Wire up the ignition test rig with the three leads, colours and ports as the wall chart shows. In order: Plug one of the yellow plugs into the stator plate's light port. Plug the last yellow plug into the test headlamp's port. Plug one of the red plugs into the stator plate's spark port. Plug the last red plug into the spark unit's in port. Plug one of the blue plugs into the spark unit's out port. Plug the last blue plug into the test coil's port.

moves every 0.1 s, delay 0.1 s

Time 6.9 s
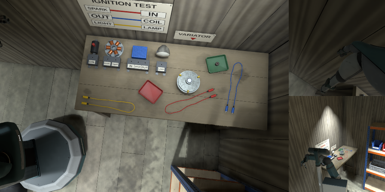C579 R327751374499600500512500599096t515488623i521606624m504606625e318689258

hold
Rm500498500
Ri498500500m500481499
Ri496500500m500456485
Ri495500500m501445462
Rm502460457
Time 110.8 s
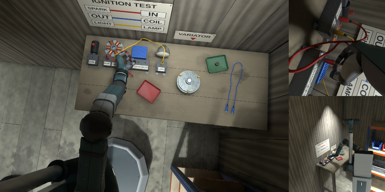C579 R480783356567549556436500577000t518535607i518558608m506543574e458679259

Rt501510494i502488493m500500497
R500502499t501506497i501493497m500500497
R500505498t500502500i499498500m500500497
R500507497t500501500m500500497
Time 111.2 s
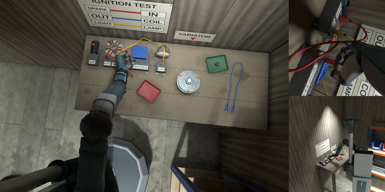C579 R480783356567549556436499577000t518538605i521554606m506543570e458679259

R501509497499500500500m500500497
R501511497m500500497
R501512496t502500501i500499500m500501499
R500513496m500501501
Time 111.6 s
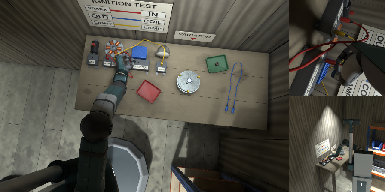C579 R480784356567549556436499577000t516537605i519554607m506543567e458680260

R501515496m500500503
Rt502499501
Rm500500503
hold
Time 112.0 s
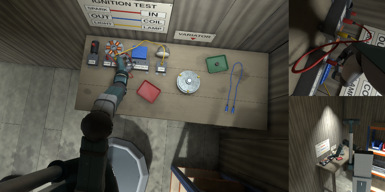C579 R480786355567549556436499577000t513536605i519556608m506543568e458681260

Ri500498499m500500502
Rm500500502
R501509499
R501511499
R501512499
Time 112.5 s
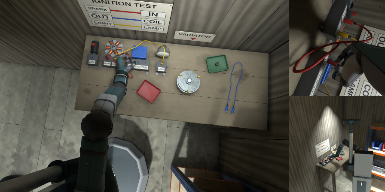C579 R480787355567549556436500577000t512536605i518556608m506543571e458682260

Rm500500501
R501505499
R501499499t506501501i500497499
R501498500t506499501i500500499
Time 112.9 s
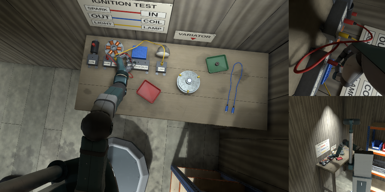C579 R480787354567549556436500577000t512536605i518556608m507543572e458682260

Rt505495502i500505499m500500502
Rt503493502i499509499
Rt502493502i499509500m500501502
Rt500496499i499505500
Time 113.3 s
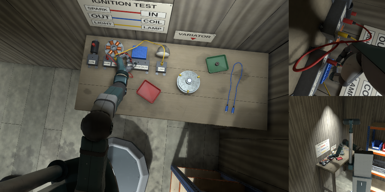C579 R480786354567549556436500577008t517530607i518563608m507543573e458681260

Rt500499499m499501502
hold
R500500500
hold
R500499500
R499498498m500500501
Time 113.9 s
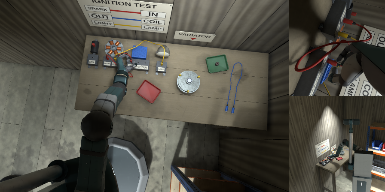C579 R480786354567549556436500577012t517528606i517566608m506544574e458681260

R496497496500499500500
R490494491
R484490486500498500500
R478478480500497500500
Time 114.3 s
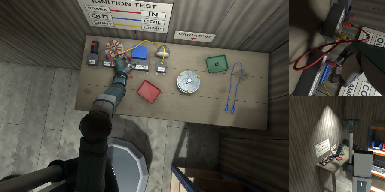C579 R478785352566549557435500576012t517528606i517566608m506544575e457679259

R472466475500496500500
R465455469500495502500m501500500
R461448464500495504500
R460445460499497508500
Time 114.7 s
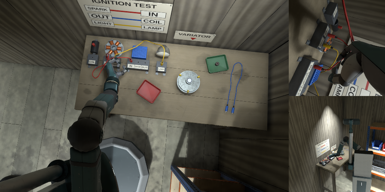C579 R466772342562550560431499572012t517528606i517566608m506543575e451664251

R464447459498499512500m500500499
R475454461497505519500
R490464466497511526500
R509480476497518529500
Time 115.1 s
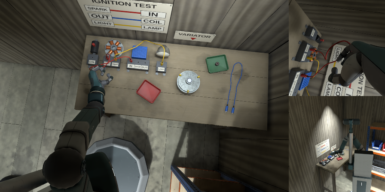C579 R451751326552561560432488572012t517528606i517566608m507544574e446643230

R526495485497522529500
R541503492497524527500
R550505494498526525500
R558505493500527524500
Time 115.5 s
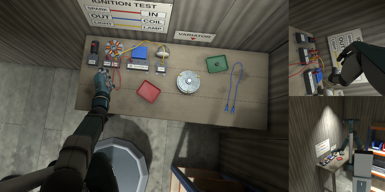C579 R460747317537582543465469588012t517528606i517566608m507543574e449638220

R564504491502528523500
R570503489503529521500
R575501487503529520500
R579498485504529519500
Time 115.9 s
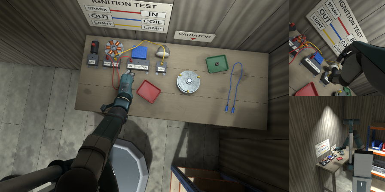C579 R484750314522592533514464592012t517528606i517566608m507543574e457639221

R581497482506529518500
R581497480507529516500
R581497479507528515500
R581497477507527514500
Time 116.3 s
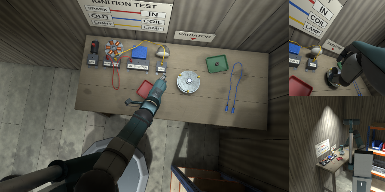C579 R516749308509594533560468574012t517528606i517566608m507543574e468641219

R581499476507526513500
R580501475508525512500
R579503474509524511500
R578508473509523510500
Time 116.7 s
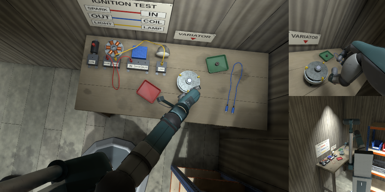C579 R548748299504591541588477542012t517528606i517566608m507543574e480645218

R577514473509522510500
R575522474509521509500
R572530474508520508500
R565541476508517507500
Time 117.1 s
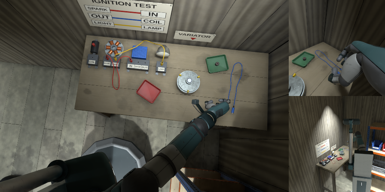C579 R579754290505586551599489509012t517528606i517566608m507543574e495655219

R556552479507515505500
R543564483506511503500
R530569487504508502500
R517560491502504501500
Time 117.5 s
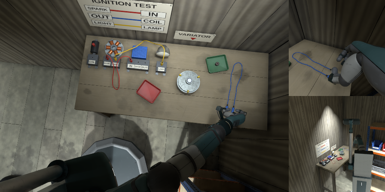C579 R602774283509581558599499486012t517528606i517566608m507543574e511676220

R508545495
R502524497
R500509498
R500501499
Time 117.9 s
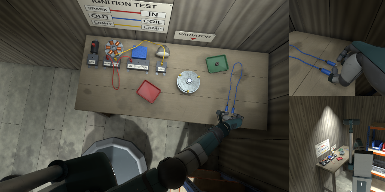C579 R607794281510580559598500482012t517528606i517566608m507543574e518692222

R500500500500500500500
R500500502
R498502510500499500500
R496505519500497500500
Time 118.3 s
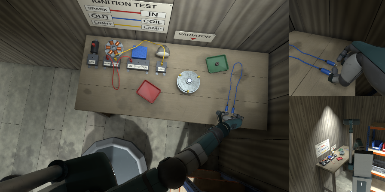C579 R607794281510580559598500483012t517528606i517566608m507543574e518692222

R496507521500497500500
R497508517500498500500
R498509511
R497511506500499500500
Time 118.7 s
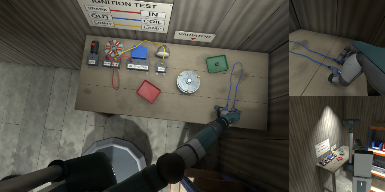C579 R606797289508580560599500486012t517528606i517566608m507543574e517696225

R494508504
R490504503500499500500
R486504503500498500500
R485505504
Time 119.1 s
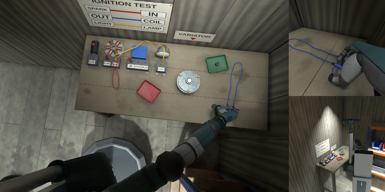C579 R603799291507580560599500488012t517528606i517566607m507543574e517698227

R491505503
R498507501t500505500
hold
hold
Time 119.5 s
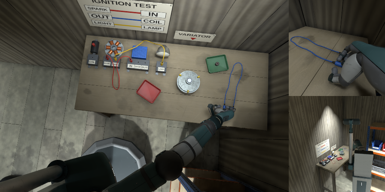C579 R600800291507580560599499489011t517529606i517566608m507543572e516697227

R499506501
Rt500501500
Rt500501500
Rt500498500i500498500
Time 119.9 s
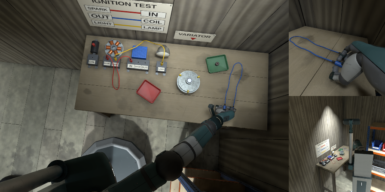C579 R600800291507580560599499489007t517533606i517566608m507543571e516698227

Rt501500499i501496499m500500501
Rt501503498i501494498m500500498
Rm500500497
Rt500504499i500496499m500500497
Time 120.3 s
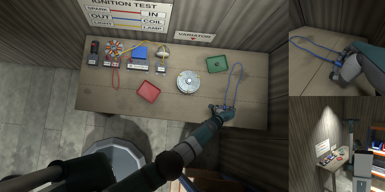C579 R600801291507580560599500489005t518533606i518563607m507543570e516698227

Rt500503499i500497499m500500497
Rm500500497
Rt500503499i500497499m500501498
R499503501499499500500m500501498
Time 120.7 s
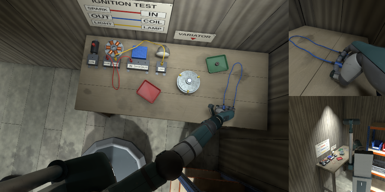C579 R600801291507580560599500489001t518536605i518560606m507544565e516698227

R499501501493495501500i500497500
R499501501486490501500t500503499
R500501501481485500500
R500501501479481499500t500502499
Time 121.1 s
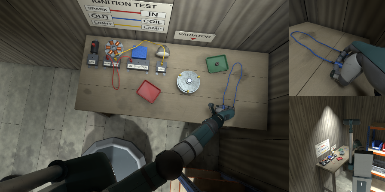C579 R600802291501587549600500499001t518537605i518560606m507545563e516698228

R500501501478478498500
R500501501479477496500t500503499
R501501501481476494500i500496499
R501501501482476493500t500504499i501496499
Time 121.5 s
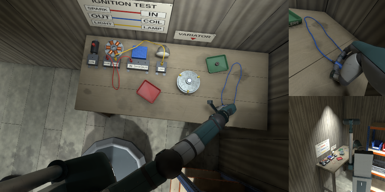C579 R600802290494597523596500527001t518537605i518560607m507545563e516700228

R500502500483475492500
R500502500484475491500i501496498
R500502501485475489500
R500502501486475487500
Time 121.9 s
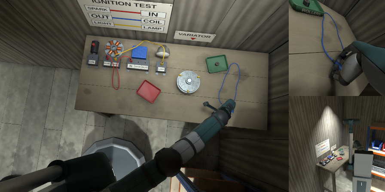C579 R600802290502600497580500559000t518537605i519560607m507545563e516703230

R499502501487476486500
R499502501488476484500
R499502500489477482500
R499501500490479481500t500503499i500496499
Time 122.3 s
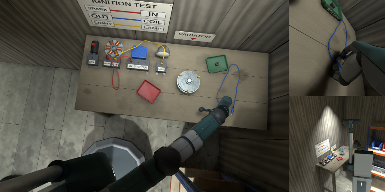C579 R601802290526595483554500584001t518536605i519560607m507545563e515701231

R500501500492484484500t500501500i500499500
R500502499495489488500t500499500i500501500
R500502499497494493500t500498500i500502500
R500502499t500499501i500500501m499499511
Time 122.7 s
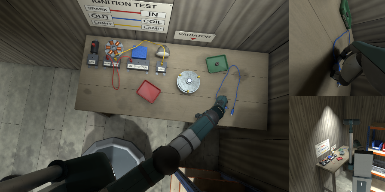C579 R602801290551584483532500595002t518536605i518561607m507545563e514698231

Rt500502500i500497500m499499510
Rt501505499i501495499m500500505
R501502499t501506498i501495498m500500497
Ri501495498m500500497
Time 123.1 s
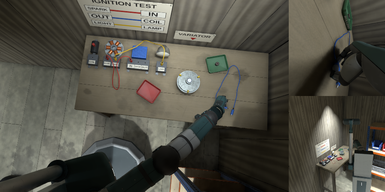C579 R602801290553583483530500595001t518536606i518561607m506543572e513698231

R501499499m500500497
R500495499m500500497
R500489499t500504498i500496499m500500497
R500486500t500502499i500498500m500500497
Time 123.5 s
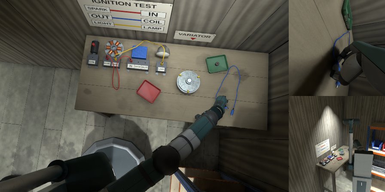C579 R602801290553583482530501595001t518536606i518560607m506543567e513698231

R500490500t500501499m500501498
Rm500501500
Rm500500501
Rt500502499m500500502
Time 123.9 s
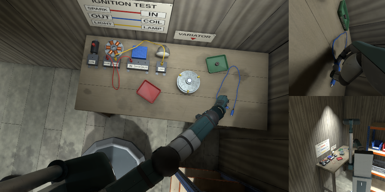C579 R602797290553583483530500595002t518536606i518560608m506544565e513695231

R500497500t500504498i500497498m500500502
R500483500t501507496i501493496
R500467500501501500500t501512494i502489494m500500499
R499454500503502500500m500501498
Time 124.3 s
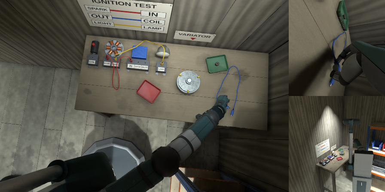C579 R602794290553583483530500595001t518536606i518560607m506544567e512692231

R498447500504504501500m500500497
R496443500507506503500m500501498
R494443499509508504500m500500498
R491444499512511505500
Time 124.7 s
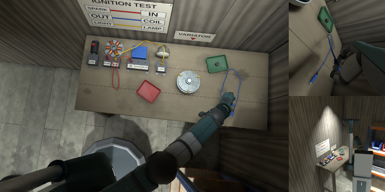C579 R601773290551585485536494593001t517536606i518560607m506545564e508677227

R487447498516513506500
R480453497519515507500
R473461496521515509500
R464472496522515509500
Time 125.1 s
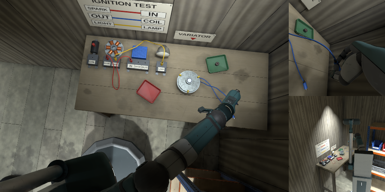C579 R593748289541591499556476580001t517536606i518560607m506545563e497657220

R457481496523514510500t502515491i503487492
R451490497523512510500t502517489i503484491
R447496498522510510500t503519487i503482489
R445501502520508510500t504521486i502480486
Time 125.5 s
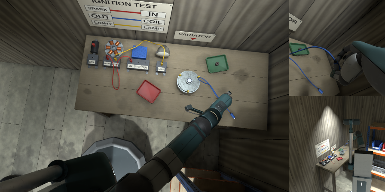C579 R577741289531593521572463559000t517537606i521560608m506545563e488648216

R446504506519506511500t506522484i503477483
R446507511518504511500t506524483i504476482
R447508515518502511500i505476482
R449509520517500511500
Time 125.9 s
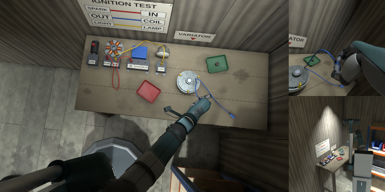C579 R553742291520587545582460541000t516537606i519560608m506545563e479643214

R451510525516499511500
R454511530515498511500
R457511534514497511500t506522485i504478484
R459511538513496511500t506519487i504480486m500501499
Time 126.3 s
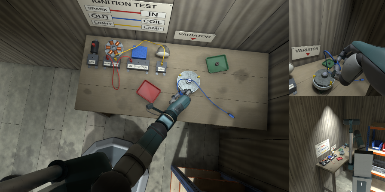C579 R533746301507576565588465532000t515537606i519560609m506545563e475644219

R462512540512496512500t506522485i504478484
R465513542512496512500t506524482i505476481
R467514544511496511500
R469515545510496511500i505477482m500500501
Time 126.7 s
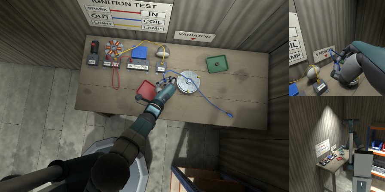C579 R516751318491563577592475531001t517537606i519560608m506546562e474650231

R471517545509496511500
R474520545509497511500
R476525544508497510500
R479532540507497509500
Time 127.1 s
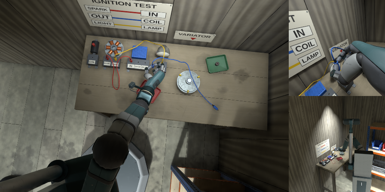C579 R504757338478549584593485533001t518537607i518560608m506546563e472661244

R484538533506498508500t503525481i506477484
R491544520
R497546507501500502500
R500535500
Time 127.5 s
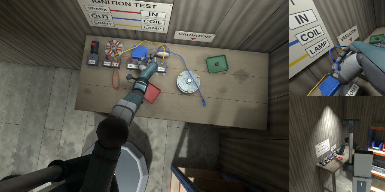C579 R496773352470540587593493535000t520537607i518559607m506546563e471679256

R501522499t502524482i505478485
R501510499t501521485i504481488m500500498
Rt500517488i503485491
Rt499514491i502488494
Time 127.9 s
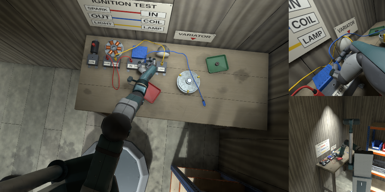C579 R496783352470539587593494535000t520537607i518559607m506546562e472688259

Rt500513492i502489494
Rm500500501
R500500500501500499500
R500502500504500498500
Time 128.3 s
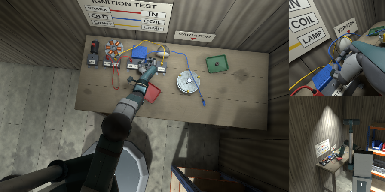C579 R496784352470539587593494535000t519537607i519559608m506546561e473688259

R500504500508500498500
R500505501510500497500
R499505501509500497500
R499504500506500498500
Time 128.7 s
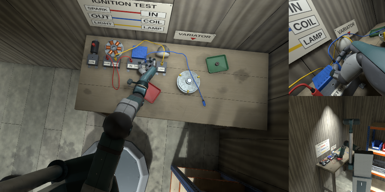C579 R496785352471532590593487534000t519537606i519559608m506546562e473694261

R500503500
R501503500
R500504499
R500504499
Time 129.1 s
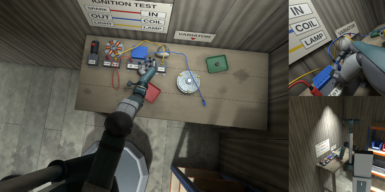C579 R496786353472527592593484534000t519537606i519559608m506546562e473698262

R500503499
R501503498t501515491i502486492
R501503497t501518489i503483490
Rt501520487i503481488
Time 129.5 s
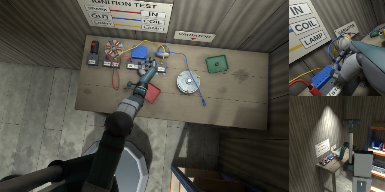C579 R496787352472527592593483533000t519537606i519559608m506546562e473699262

R500505499t502522484i505479485
Rt502524482i505477483
Rt502525481i505476482
hold
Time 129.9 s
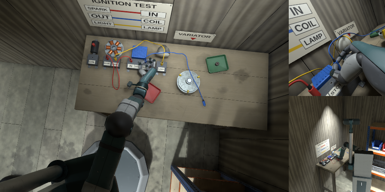C579 R496787352472527592593483533000t520538606i519559608m506546562e474699262

hold
R499498499498500502500
R499493499496500503500
R499493499497500503500t502524482i505477484
